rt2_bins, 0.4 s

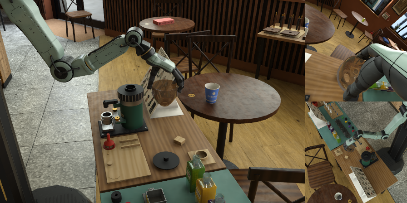R 670 -172 1097, 1 -1 -100, 95 -32 1, 115, tips 19 -13 147, 28 127 149, 5 120 150, -16 120 145. Base. Camera 327 -1311 1680, 21 85 -49, 97 -25 -1

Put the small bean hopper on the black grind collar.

0 78 198 146 129 128 143 28 129 129 128 127 128 128 128 128 128 128 128 128 128 128 128
